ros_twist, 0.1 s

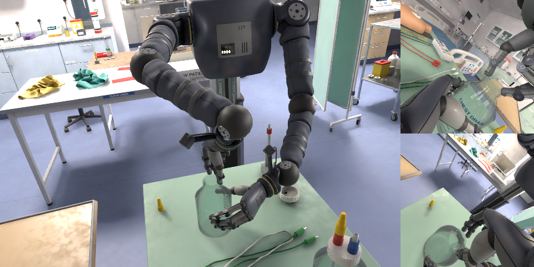R 540 -156 177, 0 0 -100, -98 -22 0, 31, tips 14 15 124, 24 64 126, 7 57 127, -10 40 66, -22 39 60. L 558 -158 82, -27 -93 -26, -96 28 0, 94, tips 15 11 123, 21 -98 125, 4 -98 125, -12 -98 122, -27 -94 107. Base. Camera 1173 -233 652, -87 7 -48, 12 99 -8

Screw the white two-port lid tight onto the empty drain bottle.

right_twist: {linear: {x: 0.000, y: 0.000, z: 0.000}, angular: {x: 0.00, y: 0.00, z: 0.00}}
right_gripper: {position: 0.010}
right_thumb: {thumb_x: 0.011, thumb_y: 0.086, thumb_z: -0.020}
right_index: {index_x: 0.000, index_y: -0.034, index_z: -0.009}
right_middle: {middle_x: 0.000, middle_y: -0.043, middle_z: -0.010}
right_ring: {ring_x: 0.000, ring_y: 0.000, ring_z: -0.010}
right_little: {little_x: 0.010, little_y: 0.000, little_z: -0.010}
left_twist: {linear: {x: 0.000, y: 0.000, z: 0.000}, angular: {x: 0.00, y: 0.00, z: 0.00}}
left_gripper: {position: 0.079}
left_thumb: {thumb_x: 0.000, thumb_y: 0.000, thumb_z: 0.000}
left_index: {index_x: 0.000, index_y: 0.000, index_z: 0.000}
left_middle: {middle_x: 0.000, middle_y: 0.000, middle_z: 0.000}
left_ring: {ring_x: 0.000, ring_y: 0.000, ring_z: 0.000}
left_little: {little_x: 0.000, little_y: 0.000, little_z: 0.000}
cmd_vel: {linear: {x: 0.000, y: 0.000}, angular: {z: 0.00}}
